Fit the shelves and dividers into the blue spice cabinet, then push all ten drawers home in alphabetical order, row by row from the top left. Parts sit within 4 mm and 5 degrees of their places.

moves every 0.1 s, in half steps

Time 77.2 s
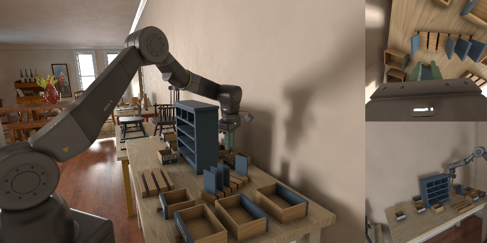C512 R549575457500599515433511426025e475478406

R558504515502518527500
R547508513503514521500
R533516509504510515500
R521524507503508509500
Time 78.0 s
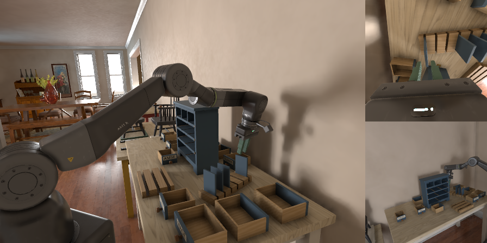C512 R561583460484597519423500436025e490500409

hold
hold
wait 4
R494496499
R494496501
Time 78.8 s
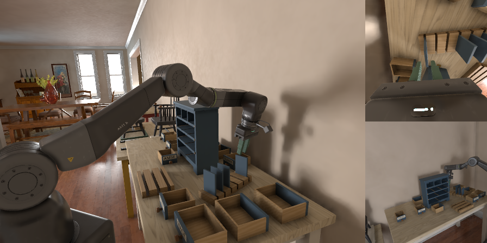C512 R561583461484597519423500436025e490500409

hold
hold
hold
R496504497
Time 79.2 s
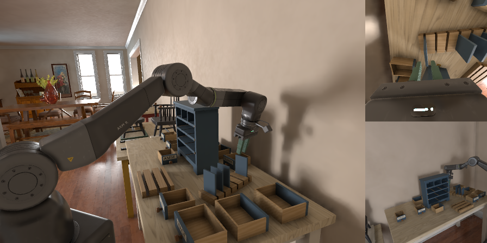C512 R561583461484597519423500436025e490500409

R496512497
R496526497
R496536497498500498500
R498542500
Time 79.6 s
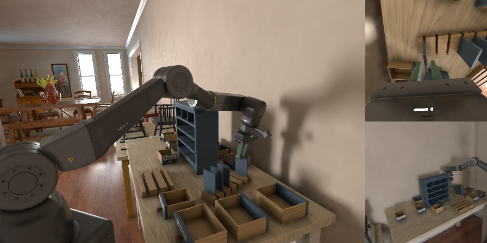C512 R560589461485597518423500436025e490501409

R498540500
R498528498
R496516497
hold
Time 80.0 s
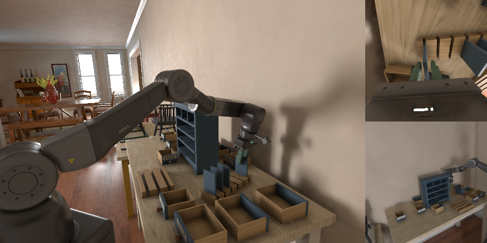C512 R560595461485597518423500436025e491504410

hold
R498498500500500500476
hold
hold
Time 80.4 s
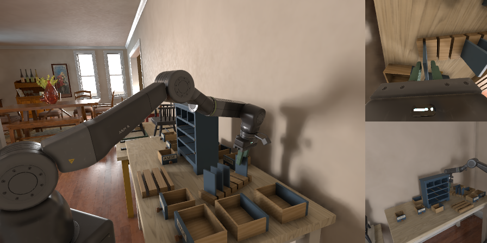C512 R560595461485597518423500436015e491505411

hold
hold
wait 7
R498486500
R498472500
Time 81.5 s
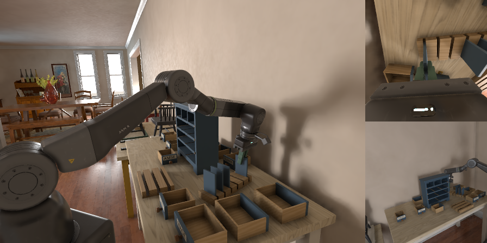C512 R560595461485597518423500436007e491504410

R498452498
R496444497
R490448498500498498500
R478464497501496496500
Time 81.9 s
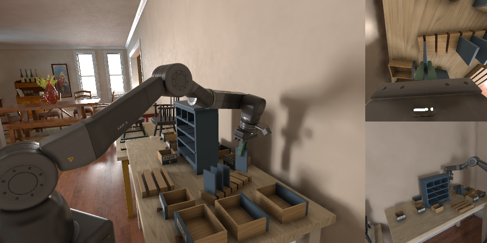C512 R560584461485597518424500436007e489499409

R459478494501492494500
R443488491502488490500
R425494490502486484500
R408496490503484478500
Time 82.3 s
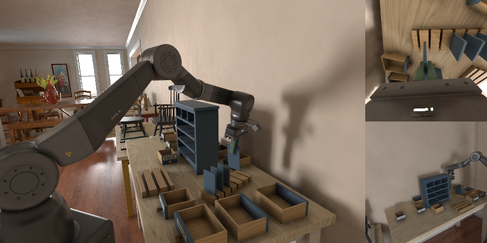C512 R549582459491598518429507430007e480484407

R396496492502486474500
R388498493498488471500
R379498497494492473500
R376496505490498474500
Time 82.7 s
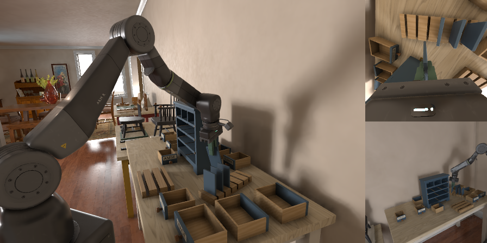C512 R525582458510598518438520424007e461466405

R379494522484498473500
R385492537482494471500
R394490554481490469500
R404486568480486462500
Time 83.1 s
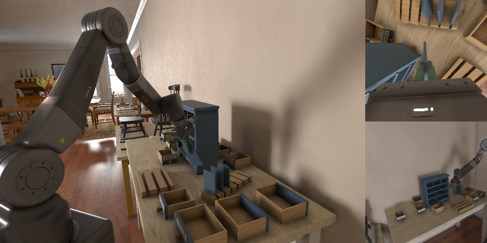C512 R501580466530595507446523419007e441460411

R415484580480478456500
R422478587483472453500
R431474590484464449500
R441472590484458449500
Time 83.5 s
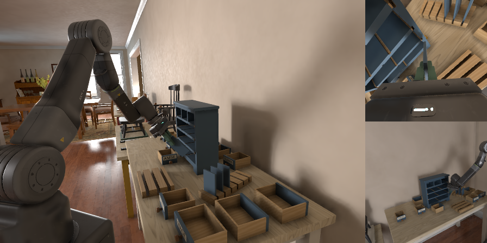C512 R483576484560580504473525407007e426465421

R450470589484456449500
R454470586484456449500
R459470583483458451500
R464472575483462453500
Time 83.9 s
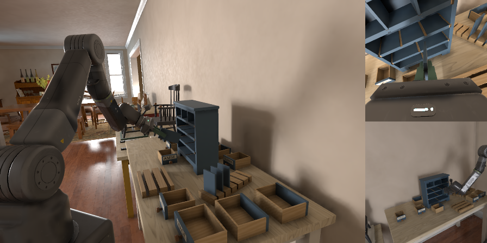C512 R473570503582554518511515402007e417472430

R474474565486468459500
R486478552489476468500
R502480537491484478500
R514484525496490487500
